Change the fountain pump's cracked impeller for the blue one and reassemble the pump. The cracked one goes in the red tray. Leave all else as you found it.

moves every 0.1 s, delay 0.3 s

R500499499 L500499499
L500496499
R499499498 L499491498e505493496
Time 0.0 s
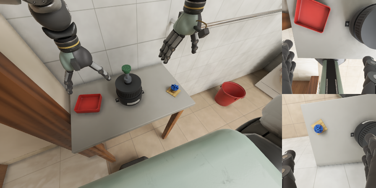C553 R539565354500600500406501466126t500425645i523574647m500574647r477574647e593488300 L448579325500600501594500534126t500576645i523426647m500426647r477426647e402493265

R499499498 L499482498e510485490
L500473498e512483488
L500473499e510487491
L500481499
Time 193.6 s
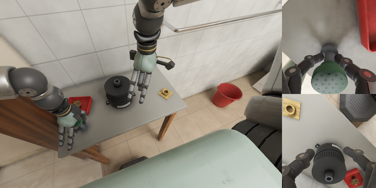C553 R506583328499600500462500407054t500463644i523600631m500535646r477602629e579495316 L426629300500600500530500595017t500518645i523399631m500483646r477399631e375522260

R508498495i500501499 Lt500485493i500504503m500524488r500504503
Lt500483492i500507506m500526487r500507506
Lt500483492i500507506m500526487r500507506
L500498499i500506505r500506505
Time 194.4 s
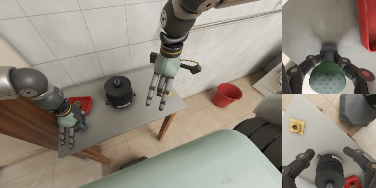C553 R520580321500600500462500408054t500463644i523603629m500535646r477602629e593497310 L426629301500600500530500595011t500515644i523407637m500486646r477407637e375522260

L500490499i500505503r500505503
hold
Li500505503r500501500
Lr500501500
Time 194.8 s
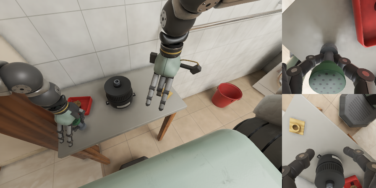C553 R520580321500600500461500408054t500463644i523603629m500535646r477602629e593497311 L427623301500600500530500595011t500515644i523412640m500486646r477411640e375519258

Lr500502501
Lr500504502
hold
hold
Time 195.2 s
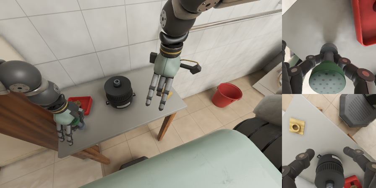C553 R520580321500600500461500408054t500463644i523603629m500535646r477602629e593497310 L426623300500600500530500595011t500515644i523417643m500486646r477415642e375519258

R500500498 Lr500503501
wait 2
Lr500502501
L501496500500496500500
L503491502500490500500e504494501
L508484509499485500500
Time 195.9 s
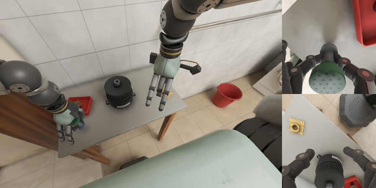C553 R520581321500600500462500408054t500463644i523603629m500535646r477602629e593497311 L426623300500600500530500595011t500515644i523418644m500486646r477421645e375519258

L516475517499483500500
L523470523500483500500
L526469527500484500500
L528469529499484500500
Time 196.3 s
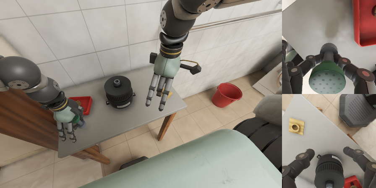C553 R520580321500600500461500408054t500463644i523603629m500535646r477602629e593497311 L428619302500600500517500598011t500515644i523418644m500486646r477422645e376516259

R500499499 L529469531499483500500
L529470531500483500500e535484520
L529472531500484500500e540478516
L530473531500484500500e542481517
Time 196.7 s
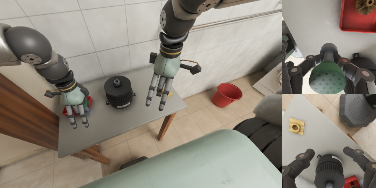C553 R520580321500600500461500408054t500463644i523603629m500535646r477602629e593497310 L439606314501600499492501600011t500515644i523418644m500486646r477422645e386510266

L530474532500484500500e541489519
L530477532500483500500e544491517
L531479534500483500500e550491515
L528485530500484500500e545498516
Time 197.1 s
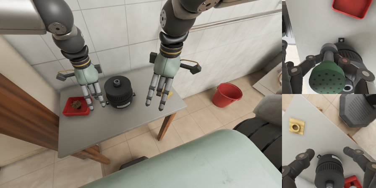C553 R520580321500600500461500408054t500463644i523603629m500535646r477602629e593497310 L452594328501600498468502595011t500515644i523418644m500486646r477422645e402502274

L523493524500484500500
L514502515500486500500
L506508507500490500500
L501508501500494500500
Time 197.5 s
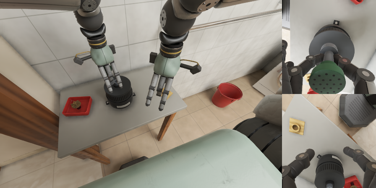C553 R520580321500600500461500408054t500463644i523603629m500535646r477602629e593497310 L465585342501600497445503584011t500515644i523418644m500486646r477422645e421499281

hold
hold
L500499499501500500500
hold
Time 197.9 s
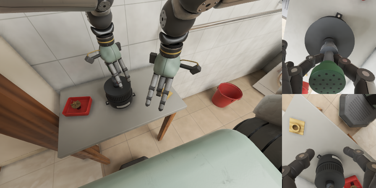C553 R520580321500600500461500408054t500463644i523603629m500535646r477602629e593497310 L469588346501600497433503574011t500515644i523418644m500486646r477422645e427503285

hold
hold
hold
L498499498
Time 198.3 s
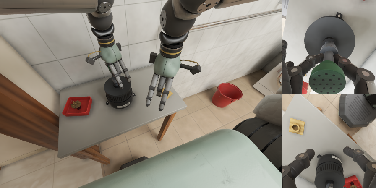C553 R520580321500600500461500408054t500463644i523603629m500535646r477602629e593497310 L469588347501600498432503573011t500515644i523418644m500486646r477422645e427503285

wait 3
L499502498
L499505498
L499506499
L499506499500504500500
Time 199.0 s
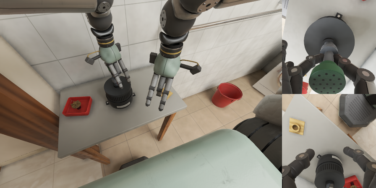C553 R520580321500600500461500408054t500463644i523603629m500535646r477602629e593497310 L469588347501600498432503574011t500515644i523418644m500486646r477422645e426503285

L500504499500523499500
L500502498501543498500
L500500498501553498500
L499499498501554498500e511486492
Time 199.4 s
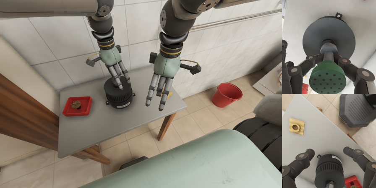C553 R520580321500600500461500408054t500463644i523603629m500535646r477602629e593497310 L469591347501600498434503575011t500515644i523418644m500486646r477422645e426504285

L499499499502555498500
L499499498502555498500
L499499498501555498500
L499499499501555498500
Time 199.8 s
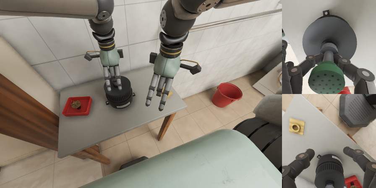C553 R520580321500600500461500408054t500463644i523603629m500535646r477602629e593497310 L469592346501600497499503600011t500514644i523418644m500485646r477423645e429499283

L499499499502555498500
L499499498502554498500e505496497
L498499499501555498500e501500500
L498498499501551498500e499501502
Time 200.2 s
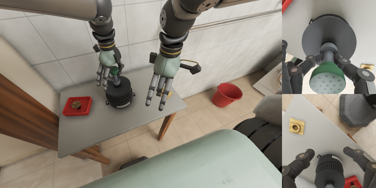C553 R520580321500600500461500408054t500463644i523603629m500535646r477602629e592497310 L469592346501600497573501568011t500515644i523418644m500486646r477423645e433494280

L499497499501532498500
L499495499501511499500
hold
L499495499500500500500
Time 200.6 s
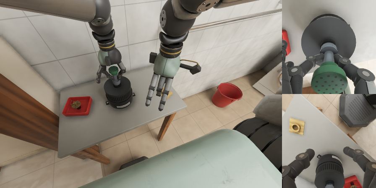C553 R520581321500600500461500408054t500463644i523603629m500535646r477602629e592497310 L469592346501600497600499496011t500515644i523418644m500486646r477423645e434493279

hold
hold
L499498499t500486494m500519491
L498500498t500495499m500507498
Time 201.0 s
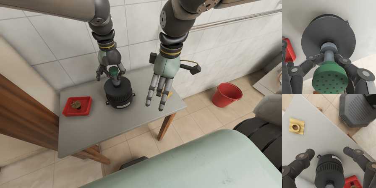C553 R520581321500600500461500408054t500463644i523603629m500535646r477602629e593497310 L469592346501600497599498485011t500516645i523418644m500486646r477423645e434493278

Lt500501500m500499500
hold
Lt500500499
L499500500t500500499m500499500
L501500506502500501500t500502499m500497500
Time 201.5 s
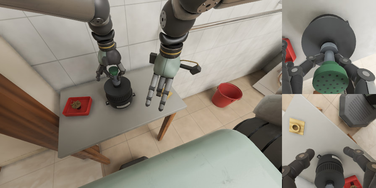C553 R520581321500600500461500408054t500463644i523603629m500535646r477602629e593497310 L468592346501600498599498485014t500518646i523418644m500485646r477423645e434493278

L500501512503500501500t500504499i500493496m500495500r500492496e506509508
L493501513502500501500t500505499i500488493r500486492e499512509
L485500505t500503500i500488492m500496500r500486492
L485499483i500490493r500487491
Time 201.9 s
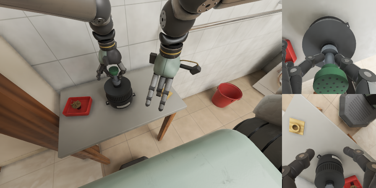C553 R520581321500600500462500408054t500463644i523603629m500535646r477602629e593497311 L469592348500600499599499485018t500519645i523418644m500484646r477422645e435493279

L493499464i500492494r500488492
L511500462i500492493r500490493
L524499479t500492499i500494495r500493494
L524499512r500497497
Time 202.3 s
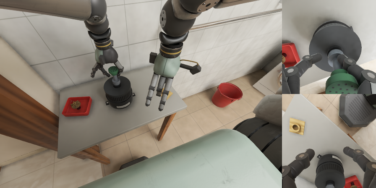C553 R520581320500600499461499408054t500463644i523603629m500535646r477602629e592497309 L465592348500600501599500486031t500528646i523405636m500479646r477407636e431494278

L512501536t500498500i500496496
L489502532i500498498
L473501513i500498498m500507499
L473499482i500497497m500502500
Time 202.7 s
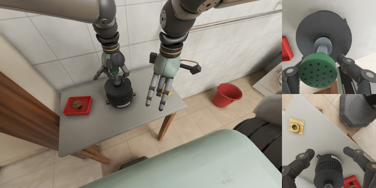C553 R520580321500600500462500408054t500463644i523603629m500535646r477602629e593497311 L472592346499600500599501486030t500522645i523399631m500474647r477399630e433493280

L487498462
L508498464
L525499483t500491498
L526501515t500497499
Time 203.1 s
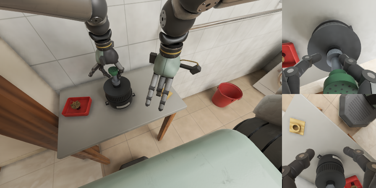C553 R520581320500600499461499408054t500463644i523603629m500535646r477602629e592497309 L465592347501600501599499485033t500530647i523400631m500479646r477398629e431494278

L512502536
L488500531
L472501512m500507499
L473499482m500503500
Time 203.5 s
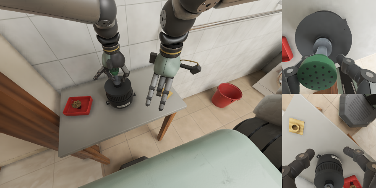C553 R520580321500600500461500408054t500463644i523603629m500535646r477602629e593497311 L472593346499600499599501486031t500522645i523400631m500474647r477398629e433494280

L487498462m500501500
L508499464
L525499483t500491498
L526500514t500496499
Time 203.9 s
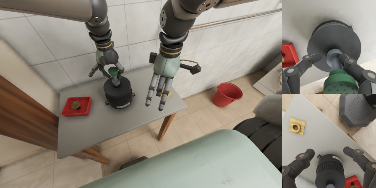C553 R520581320500600499461499408054t500463644i523603629m500535646r477602629e592497309 L465593347501600501599499485033t500530646i523400631m500479647r477398629e431495279

L513501535t500499500
L489501531
L472502513m500507498
L472499483m500503499
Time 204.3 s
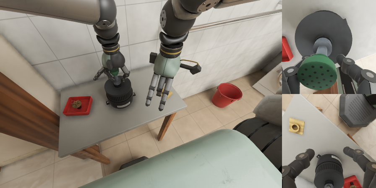C553 R520580321500600500461500408054t500463644i523603629m500535646r477602629e593497311 L472593346499600499599501486030t500522645i523400631m500474647r477398629e433494280

L487497461m500501500
L508499464t500494499
L525499484t500491498
L526500514t500496499
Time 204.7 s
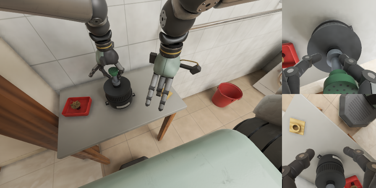C553 R520581320500600499461499408054t500463644i523603629m500535646r477602629e592497309 L465593347501600500599499486033t500530646i523400631m500479646r477398629e431495279

L513501535t500499500
L489501531
L472502513m500507498
L472499483m500502499
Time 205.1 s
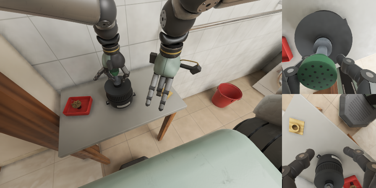C553 R520580321500600500461500408054t500463644i523603629m500535646r477602629e593497311 L472593345499600499599501486030t500522645i523400631m500474647r477398629e433494280

L485497463
L500499468t500494498
L510499486t500491498
L511499499t500496499
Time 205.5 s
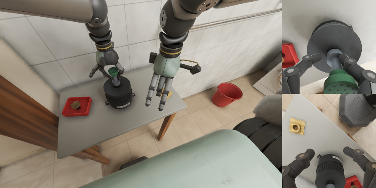C553 R520581320500600499461499408054t500463644i523603629m500535646r477602629e592497309 L465593347501600501599499485033t500530647i523400631m500479646r477398629e431495279

Lt500499500
L501500500
hold
hold
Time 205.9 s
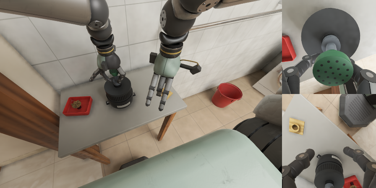C553 R520580321500600500462500408054t500463644i523603629m500535646r477602629e593497311 L468593342500600500599500486025t500522645i523400631m500479646r477398629e429493278

hold
L507499495
L515500495
L514500513
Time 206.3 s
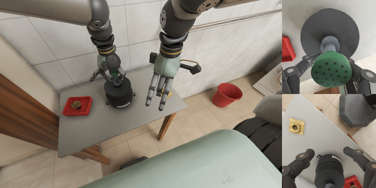C553 R520580321500600500461500408054t500463644i523603629m500535646r477602629e593497310 L468593342500600500599500486026t500523645i523400631m500479646r477398629e429493278

L507500532t500502500m500498501
L496499528t500506500m500495500
L488501510t500509500m500497499
L487499492t500509500
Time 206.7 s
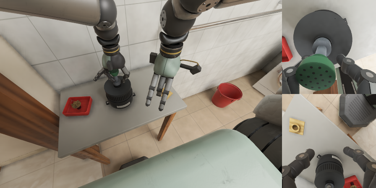C553 R520580321500600500461500408054t500463644i523603629m500535646r477602629e593497311 L472594345499600499599501486031t500523645i523400631m500474647r477398629e433494280

L492497483
L496497486
L499499494500497500500
L500500499500480500500
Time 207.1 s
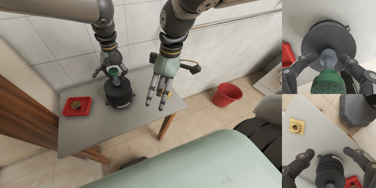C553 R520581321500600499461499408054t500463644i523603629m500535646r477602629e593497310 L469594348500600500599500486042t500530645i523400631m500470647r477398629e434496280

L500500500500462500500
L499500499500453500500
L499499498500452501500
L499499498499451501500
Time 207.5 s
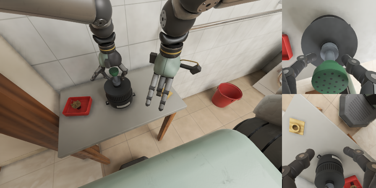C553 R520580321500600500462500408054t500463644i523603629m500535646r477602629e593497310 L468594346500600500600500506046t500533645i523400631m500469647r477398629e431495280

L500499498500452500500e496510507
L500499498500452500500
L500500498500456501500
L499506499500472500500
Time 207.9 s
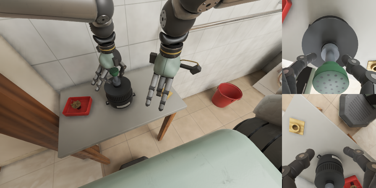C553 R520580321500600500462500408054t500463644i523603629m500535646r477602629e593497310 L468593346500600500571500570046t500533645i523400631m500469647r477398629e427500283

L499512499500490500500t500498500i500498498m500502500
L500512498t500495500m500505500
L500508498
L500504498t500494500m500505500
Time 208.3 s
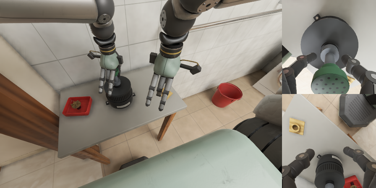C553 R520580321500600500461500408054t500463644i523603629m500535646r477602629e593497310 L468595346500600500527500596046t500533645i523400631m500469647r477398629e424504285

Lt500494500i500497497m500505500
Lt500499500m500505500
Lm500505500
Lt500493498m500508498
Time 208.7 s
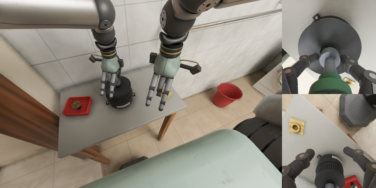C553 R520580321500600500461500408054t500463644i523603629m500535646r477602629e593497310 L469599346500600500527500596036t500529645i523401632m500474647r477398629e424506287

Lt500479493i500499499m500526489r500504504
Lt500468486i500502502m500540477r500506505
L499499499t500465483i500505504m500544472
Li500506504m500544473r500506505
Lt500466484i500506504r500506505
Li500506504m500545473r500507505
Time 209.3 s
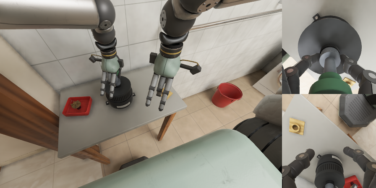C553 R520580321500600500462500408054t500463644i523603629m500535646r477602629e593497310 L469599346500600500527500596030t500527645i523402634m500479646r477400632e424507287

Li500507504
L499498498500501500500
L499498498500508500500t500467485i500506503r500505503
L499499498501515500500i500506503r500506503
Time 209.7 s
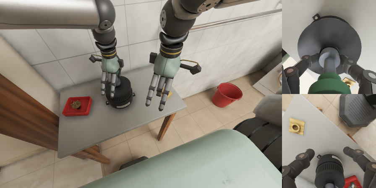C553 R520580321500600500461500408054t500463644i523603629m500535646r477602629e593497310 L469599346500600500527500596030t500526644i523409638m500478646r477407637e424507287

L499499498501519500500i500506503r500506503
L499498498500520499500i500506503r500505502
L499498498500520499500r500505502
L499499498500520500500r500505502
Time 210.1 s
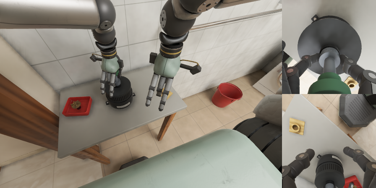C553 R520580321500600500461500408054t500463644i523603629m500535646r477602629e593497310 L469599346499600500538500593029t500526644i523416642m500478646r477413641e425506286

L499498498500520500500
L499498498501520500500
L499499498501519499500
L499498498500519499500
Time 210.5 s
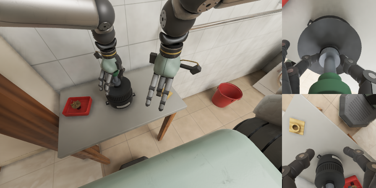C553 R520580321500600500462500408054t500463644i523603629m500535646r477602629e593497310 L469599346500600500563500577029t500526644i523422645m500479646r477420644e426504285

L499498498500520500500
L499498498500520500500
L499498498500520499500
L499498498501520499500
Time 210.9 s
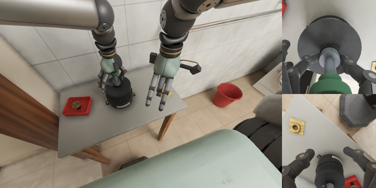C553 R520580321500600500461500408054t500463644i523603629m500535646r477602629e593497310 L469599346500600500583500556029t500526644i523422645m500479646r477422645e427502284

L499498498501520500500
L499498498500519500500
L499498498500520499500e506494497
L499498498500520499500
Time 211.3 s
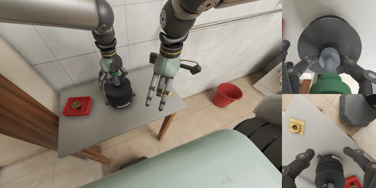C553 R520580320500600500461500408054t500463644i523603629m500535646r477602629e593497310 L468599346500600500596500529029t500526644i523422645m500478646r477422645e428500283

L499498497501520499500
L499498497501519499500
L499498498500520499500
L499498498500520500500
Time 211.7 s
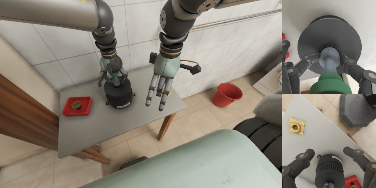C553 R520581321500600500461500408054t500463644i523603629m500535646r477602629e593497310 L468599346500600500600500500030t500526644i523422645m500478646r477422645e431498282

L499498497500520500500
L499498497500520499500e499502501
L499498498500520499500
L499498498500520499500
